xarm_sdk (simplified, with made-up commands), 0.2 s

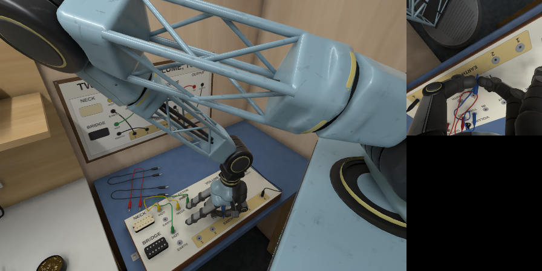R 353 -78 62, 1 0 -100, 81 59 1, 0, tips 0 -7 158, 30 125 157, 0 16 160, -30 125 157. Base. Camera 182 341 724, 44 -68 -59, -84 -55 2
arm.set_servo_cartesian([353.0, -77.7, 62.2, 179.6, 0.0, 126.0])
arm.set_gripper_position(0)
arm.move_thumb(0.0, -7.4, 158.2)
arm.move_index(30.3, 125.0, 156.7)
arm.move_middle(0.0, 15.9, 160.5)
arm.move_ring(-30.3, 124.7, 156.6)
base.move(0.0, 0.0, 0.0)

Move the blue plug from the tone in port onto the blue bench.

arm.set_servo_cartesian([353.0, -77.5, 69.6, 179.7, -0.1, 126.0])
arm.set_gripper_position(1)
arm.move_thumb(0.0, -0.5, 152.1)
arm.move_index(30.3, 119.0, 161.7)
arm.move_middle(0.0, -0.2, 151.4)
arm.move_ring(-30.3, 118.2, 162.2)
